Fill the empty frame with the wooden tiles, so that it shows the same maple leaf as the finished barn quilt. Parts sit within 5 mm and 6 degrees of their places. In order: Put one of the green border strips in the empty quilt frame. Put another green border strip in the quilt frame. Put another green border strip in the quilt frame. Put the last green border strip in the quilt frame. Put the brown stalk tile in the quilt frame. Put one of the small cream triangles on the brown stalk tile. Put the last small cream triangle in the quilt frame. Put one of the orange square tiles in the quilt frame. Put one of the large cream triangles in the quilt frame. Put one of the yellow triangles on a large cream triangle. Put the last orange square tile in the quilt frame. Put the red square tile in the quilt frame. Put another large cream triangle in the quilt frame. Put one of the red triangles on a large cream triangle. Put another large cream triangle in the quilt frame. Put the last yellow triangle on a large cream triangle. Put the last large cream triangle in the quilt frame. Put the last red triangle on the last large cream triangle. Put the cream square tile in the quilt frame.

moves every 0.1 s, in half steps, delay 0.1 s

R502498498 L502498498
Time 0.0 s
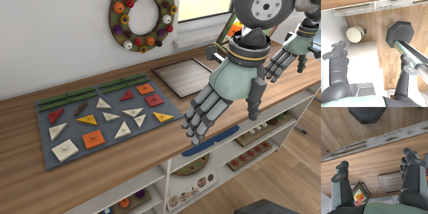C542 R618604417499600500406499466126t500425645i523574647m500574647r477574647e694518423 L534577323500600500594500534126t500576645i523426647m500426647r477426647e605499361

Li500498499r500498499
Li500490495r500490495
L504498499i500486493r500486493
Li500480489r500480489
Li500484491r500484491
Li500487491r500487491
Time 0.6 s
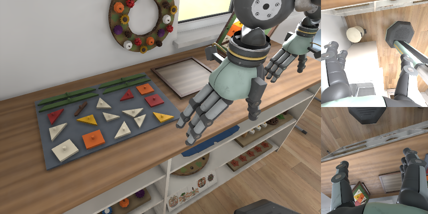C542 R618603417499600500406499466126t500425645i523574647m500574647r477574647e693518423 L534577323500600500594500534126t500576645i523410639m500426647r477410639e605499361

Li500490492r500490492
Li500495495r500495495
hold
R510498501500502500500 L498502498t500496500i500497497m500504500r500497497
R518498504500504500500 L493506495t500493500m500508500e479504507
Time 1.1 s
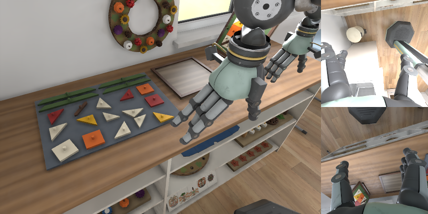C542 R618603417499600500406499466126t500425645i523574647m500574647r477574647e693518423 L534577323500600500594500534126t500576645i523401632m500426647r477401632e605499361

R542498517500510500500e540490505 L473520491t500490500m500510500e448512514
R575496532500520500500e572482507 L445538485t500489500m500511500
R599492543500528500500e597490516 L426554479t500490500m500511500
R617490551500532500500e610500522 L414562475t500492500m500511500
R626492554500534498500e614500510 L412564475502498502500t500494500i500497497m500511500r500497497
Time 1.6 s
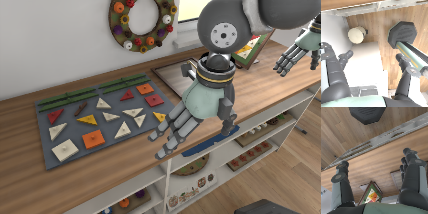C542 R635602425499600500402499483126t500425645i523574647m500574647r477574647e708516425 L520587320501600499594500534103t500562646i523401632m500441647r477401632e590501361

R626492554500536498500e612492490 L416562477t500494500m500511500
R613492549500532498500e597496486 L432556479t500494499m500511500
R598492541500528498500e580506490 L450546484t500493499m500511500
R571496529500520498500e553508495 L469532490t500492499m500512500
R540498517500510498500 L484518496t500491500m500512500
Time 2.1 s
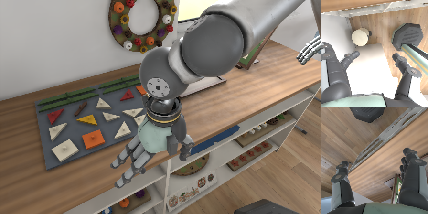C542 R664601439499600500401499512126t500425645i523574647m500574647r477574647e737516425 L502602314501600500594499535079t500553645i523401633m500457647r477401633e567507353

R517498508500504500500 L494508499t500491500m500512500
R506498501 L500502498t500491500m500512500
Lt500491500m500512500
Lt500491500m500512500
Lt500490500m500506500
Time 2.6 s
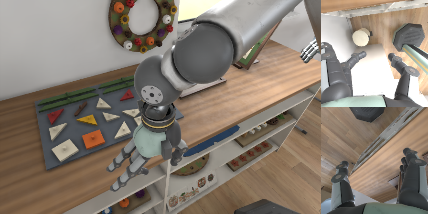C542 R667601441500600500401500515126t500425645i523574647m500574647r477574647e741517425 L500604314500600500594500535050t500542645i523401633m500474647r477401633e565509352

Lt500489500m500505500
Lt500488500
R504498499 L504496499t500488500
hold
Lt500493498i500497498m500512496r500497498
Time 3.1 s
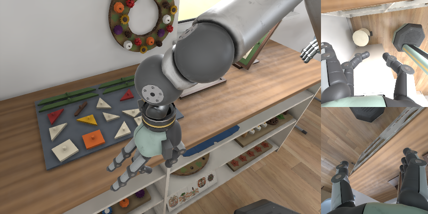C542 R667600441500600500401500515126t500425645i523574647m500574647r477574647e741517425 L500604314500600500594500535029t500528645i523401633m500481647r477401633e565509352

L504496499t500499500i500496496m500500499r500496496
Lt500497500m500499500
Lt500495499i500499499m500503499r500499499 B500501499
Lt500499500i500499499m500497501r500499499 B500506494
Lt500499500m500501500 B501515485
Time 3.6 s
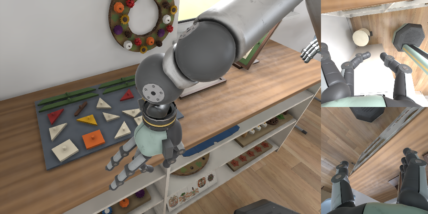C542 R668600441500600500401500515126t500425645i523574647m500574647r477574647e741517424 L500604314500600500594500535019t500522644i523398629m500485645r477398629e565509352

Lt500499500m500495501 B502526474
Lt500499501m500497501 B503536464
R492498497500500498500 B504544456
B506551450
B507557444
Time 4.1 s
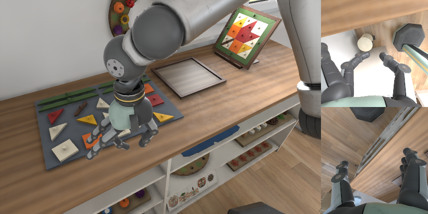C542 R664600436500600500404500527126t500425645i523574647m500574647r477574647e736517413 L483603332500600500597500523022t500521645i523398629m500481647r477398629e553509360

B507561439
R502500498 B507563436
B507563436
B507563437
B507560440
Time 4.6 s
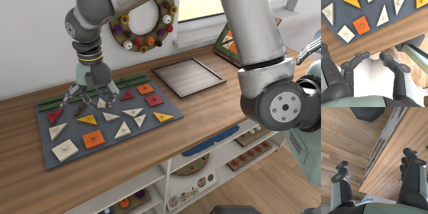C542 R656600429500600500413500549126t500425645i523574647m500574647r477574647e721517391 L455604370500600500600500500022t500521645i523398629m500481647r477398629e531509380

B506555445
B505548452
B504541458
L505496495 B503532468
B502523476
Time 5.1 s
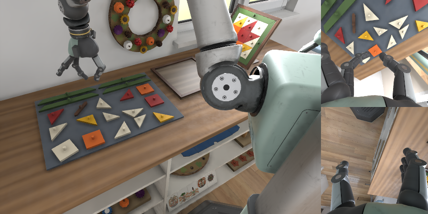C542 R648600426500600500423500564126t500425645i523574647m500574647r477574647e704517374 L440604404500600500598500481022t500521645i523398629m500481647r477398629e516508402

B501512487
hold
hold
hold
hold
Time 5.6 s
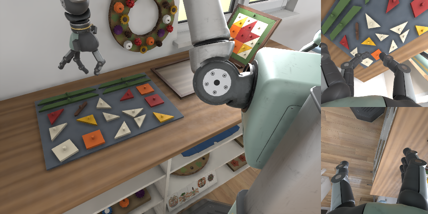C542 R648601425500600500425500567126t500425645i523574647m500574647r477574647e700517371 L439603410500600500598500478022t500521645i523398629m500481647r477398629e514508407

hold
hold
hold
hold
hold
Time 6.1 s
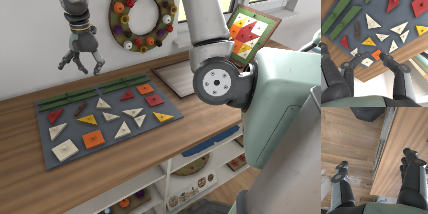C542 R647600425500600500425500567126t500425645i523574647m500574647r477574647e700517371 L438604410500600500598500478022t500521645i523398629m500481647r477398629e513509407

hold
L494504501
L485516506
L465536518500502500500
L444558527
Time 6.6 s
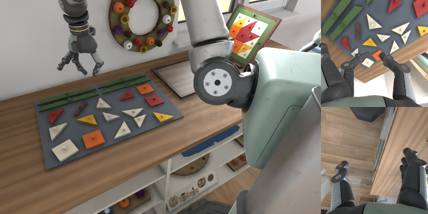C542 R647600425500600500425500567126t500425645i523574647m500574647r477574647e700517371 L436606412500600500597500478022t500521645i523398629m500481647r477398629e511510408

L427574537502502500500
L420582540502502500500
L416586542502504500500e407570500
L418584542e410574493
L425580539502502502500
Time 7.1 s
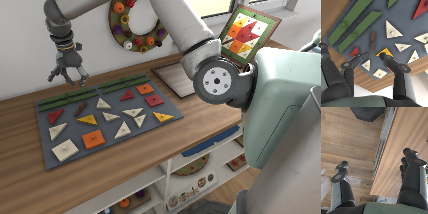C542 R647600425500600500425500567126t500425645i523574647m500574647r477574647e700517371 L415628422501600499597499475022t500521645i523398629m500481647r477398629e489524409

L431576536502502502500
L446562527502502502500
L461546519
L479526509
L492514503
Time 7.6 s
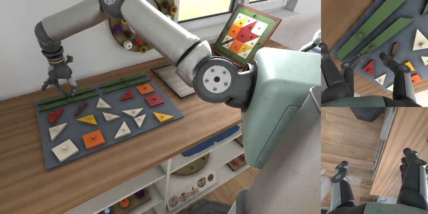C542 R647600425500600500425500567126t500425645i523574647m500574647r477574647e700517371 L399645430501600500596499473022t500521645i523398629m500481647r477398629e471544406

hold
hold
hold
hold
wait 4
L500506498
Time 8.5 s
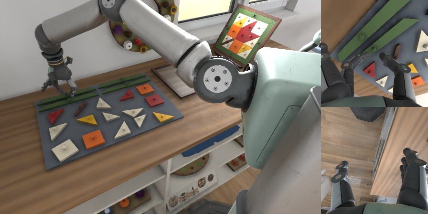C542 R647600425500600500425500567126t500425645i523574647m500574647r477574647e700517371 L399646431500600500596500473022t500521645i523398629m500481647r477398629e470546406

L498516500
L496522499
L498522498
L501518496
L502512496t500497500m500502500
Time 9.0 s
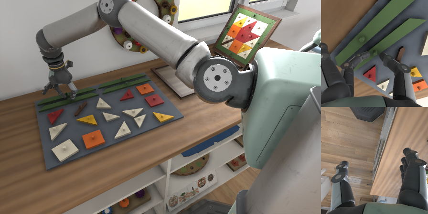C542 R647600425500600500425500567126t500425645i523574647m500574647r477574647e700517371 L398652431500600500596500473022t500521645i523398629m500481647r477398629e468550406

L502504498t500494500m500505500
L502500498
Lt500494500m500505500
Lt500494500m500505500
Lt500494500m500505500
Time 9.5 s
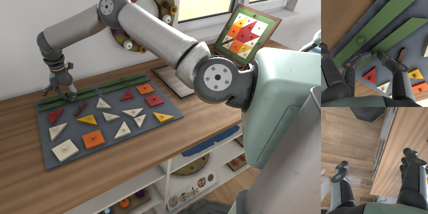C542 R647600425500600500425500567126t500425645i523574647m500574647r477574647e700517371 L398653431500600500596500473011t500515645i523398629m500486647r477398629e468551407

Lt500499499m500501499
Lt500496498i500501501m500506497r500501501
Lt500493497i500505504m500511495r500505504
L500498498t500491496i500506505m500514494r500506505
Li500506505r500506505
Li500506505r500506505
Li500507505r500507505
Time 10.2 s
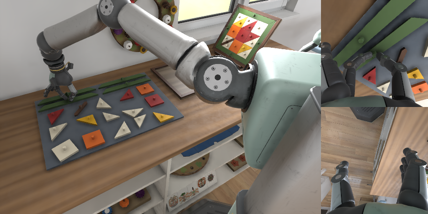C542 R647600425500600500425500567126t500425645i523574647m500574647r477574647e700517371 L398653431500600500596500473007t500512645i523403633m500488646r477403633e468551407

L502496498i500507505r500507505
L502486498i500507504r500507504
L504474499i500507504r500507504
L510460501500498500500i500507504r500507504
L522454505500494500500i500507504r500507504
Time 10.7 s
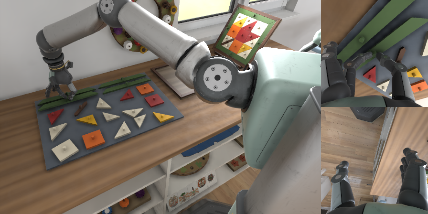C542 R647600425500600500425500567126t500425645i523574647m500574647r477574647e700517371 L398651431500600500596500473007t500512645i523413640m500488646r477413640e469549407

L552460521500486500500i500507504r500507504e540450517
L581474532500478500500
L601484543500472500500
L613492547498470498500
L617498547498468498500
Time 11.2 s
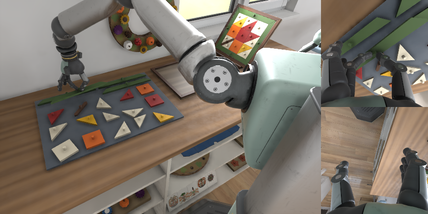C542 R647600425500600500425500567126t500425645i523574647m500574647r477574647e700517371 L413643438499600501599501488007t500512645i523421645m500488646r477421645e481536413

L613498545500468500500e571460525
L613496547500468500500e566462516
L617496549500468498500
L617496547500468498500
L615496547500468500500
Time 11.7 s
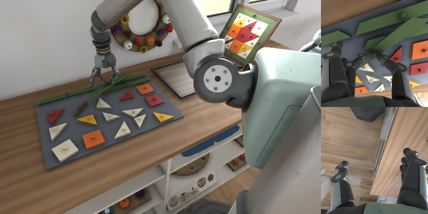C542 R647600425500600500425500567126t500425645i523574647m500574647r477574647e700517371 L444643452500600500598500519007t500512645i523421645m500488646r477421645e501525420

L615496547500468500500e556478505
L615496547500468498500e548482502
L613496547500468498500e563492514
L613496547500468498500e587508529
L615498547500468498500e603520533
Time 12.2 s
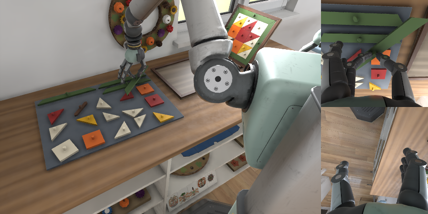C542 R647600425500600500425500567126t500425645i523574647m500574647r477574647e700517371 L475643466500600500588500547007t500512645i523421645m500488646r477421645e518520422

L615498545498468498500e605526531
L615496547498468498500e602532525
L613496547500468498500e596536518
L611498544500468500500e593540514
L613498547500466500500e587544511
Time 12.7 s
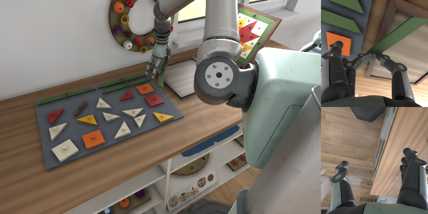C542 R648601425500600500425500567126t500425645i523574647m500574647r477574647e700517371 L503643479500600500573500569007t500512645i523421645m500488646r477421645e546527430

L611498546500466498500e575548510
L613498547500468498500e558540505
L611498546498468498500e542532503
L611500546500468498500e531532506
L602504541500470498500e525534507
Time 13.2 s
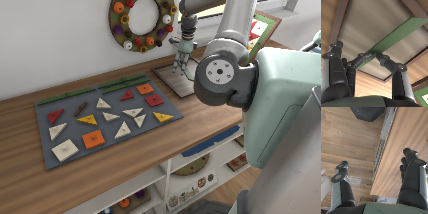C542 R648601425500600500425500567126t500425645i523574647m500574647r477574647e700517371 L536643494500600500546500589007t500512645i523421645m500488646r477421645e566537431

L592506538500472500500e521542511
L573508531500478500500e512542514
L550510520500484498500e507534511
L527508509500490498500
L512506503
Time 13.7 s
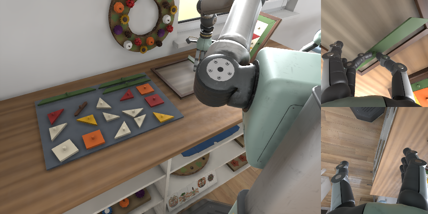C542 R648601425500600500425500567126t500425645i523574647m500574647r477574647e700517371 L559645504500600500525500597007t500512645i523421645m500488646r477421645e571546433

L502502500
hold
hold
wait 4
L496498498
hold
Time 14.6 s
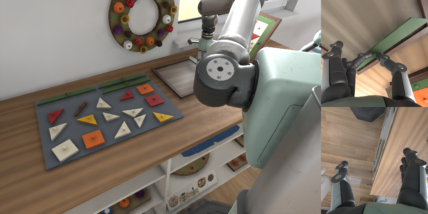C542 R648601425500600500425500567126t500425645i523574647m500574647r477574647e700517371 L560646505500600500524500597007t500512645i523421645m500488646r477421645e571547434

hold
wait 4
L506500503
L511502509e495522511
L514504516
L516506516
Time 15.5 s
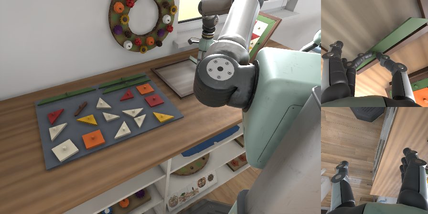C542 R648600425500600500425500567126t500425645i523574647m500574647r477574647e700517371 L561647506500600500524500597007t500512645i523421645m500488646r477421645e571549434

L513508512e490526513
L507512505e497530512
L504516501
L502516500
L500512498
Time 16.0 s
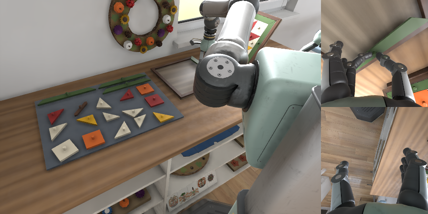C542 R648600425500600500425500567126t500425645i523574647m500574647r477574647e700517371 L564650510500600500524500597007t500512645i523421645m500488646r477421645e570555437

L500506500t500494498i500501500m500510496r500501500
L502504498t500498499i500501500m500504499r500501500
L502504498t500501500i500499500m500499500r500499500
L502506498i500499500r500499500
L500506498t500501500m500499500
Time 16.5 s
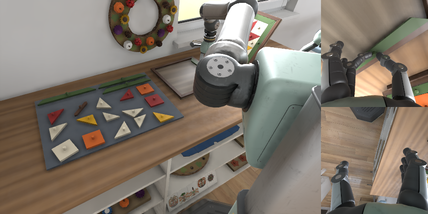C542 R648601425500600500425500567126t500425645i523574647m500574647r477574647e700517371 L565652510500600500524500597008t500513645i523422645m500487647r477422645e570556437

L498504498t500501500
Lt500503500m500497500
L498496498t500508500i500493496m500494500r500493496
L501492496i500487493r500487493
Lt500505500i500486492m500497500r500486492
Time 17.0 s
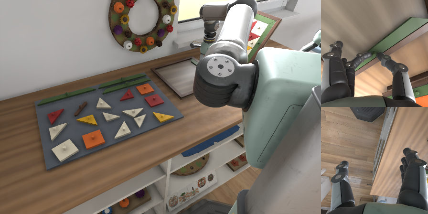C542 R648601425500600500425500567126t500425645i523574647m500574647r477574647e700517371 L565654510500600500524500597015t500516645i523420645m500484647r477420645e570557438

Li500487492r500487492
hold
hold
L498488498i500496497r500496497
L496476498
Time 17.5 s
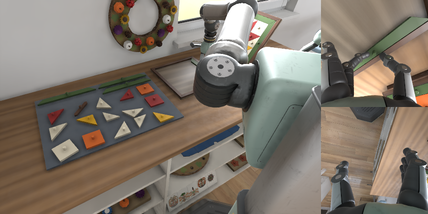C542 R648601425500600500425500567126t500425645i523574647m500574647r477574647e700517371 L565653510500600500524500597023t500521645i523405636m500481647r477405636e570557438

L489464495i500496497r500496497
L477460487i500496496r500496496
L448466477i500496496r500496496
L418480465
L394490458500502500500
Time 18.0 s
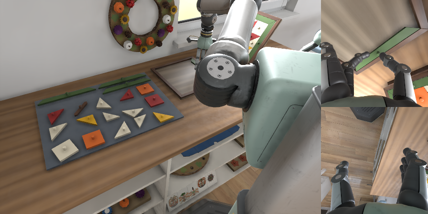C542 R648601425500600500425500567126t500425645i523574647m500574647r477574647e700517371 L557644507500600500524500597023t500521645i523402634m500481647r477402634e570551436

L383496455
L377498452
L379500452
L377500452
L379500452
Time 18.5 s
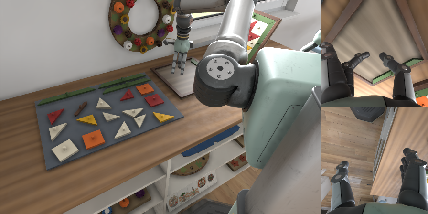C542 R648600425500600500425500567126t500425645i523574647m500574647r477574647e700517371 L525644494500600500524500597023t500521645i523403634m500481647r477403634e567548436

L379498452500502502500
L379498452
L379500452r500496496
L377500452i500496496e418490512
L381498453502500500500e411480505
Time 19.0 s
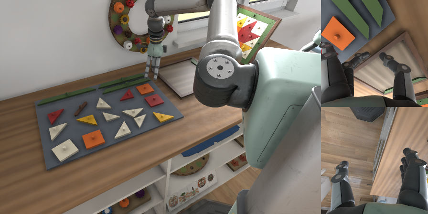C542 R648601425500600500425500567126t500425645i523574647m500574647r477574647e700517371 L492644481500600500525500597023t500521645i523403634m500481647r477403634e552549441

L381496453e411492503
L379498450e409506503
L379498452500502502500r500496497
L383498453i500496497
L381498453
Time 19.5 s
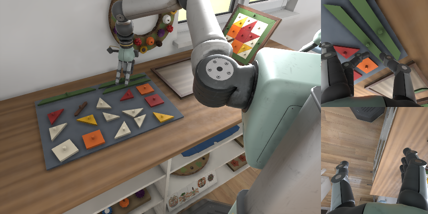C542 R647600425500600500425500567126t500425645i523574647m500574647r477574647e700517371 L460644468500600500526500596023t500521645i523403634m500481647r477402634e527547441

L379498450r500496496
L381496453i500496496r500496497
L381496453502502500500i500496497e389510456
L381498453e385502439
L383498453e386512429
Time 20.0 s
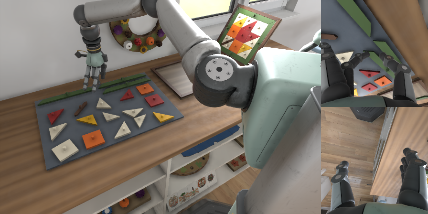C542 R647600425500600500425500567126t500425645i523574647m500574647r477574647e700517371 L427644455501600500527500596023t500521645i523400631m500481647r477398630e497551433

L385498453
L391500456
L402504461502502502500
L423508468
L444506477
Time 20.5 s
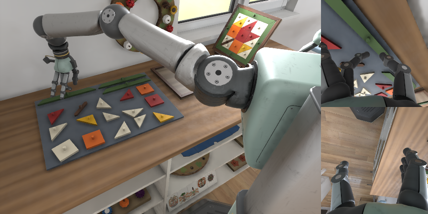C542 R647600425500600500425500567126t500425645i523574647m500574647r477574647e700517371 L398645444501600500528500596023t500521645i523397629m500481647r477397629e467560409

L470502486
L489500493
L498500498
hold
hold
